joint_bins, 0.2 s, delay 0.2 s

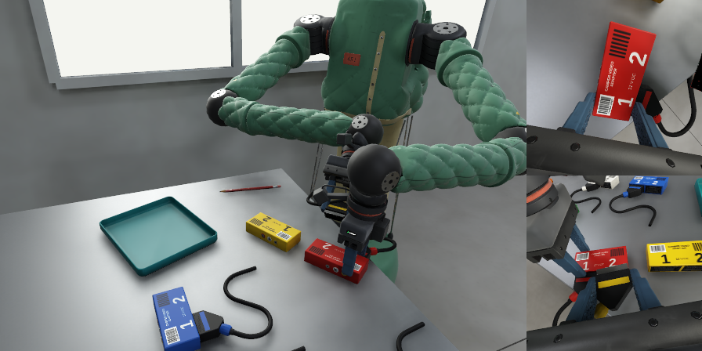R joints 70 12 -80 96 -161 86 78, 868 170 81, 79 2 -61, 3 -100 0, 46. L joints 68 31 -60 72 -110 101 -61, 954 241 35, -6 -5 -100, -99 9 5, 54. Torso joints 639. Camera 1555 358 524, -78 -43 -46, -49 87 2

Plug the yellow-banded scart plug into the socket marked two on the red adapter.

133 128 114 124 131 120 139 84 127 128 128 129 128 128 134 104 128
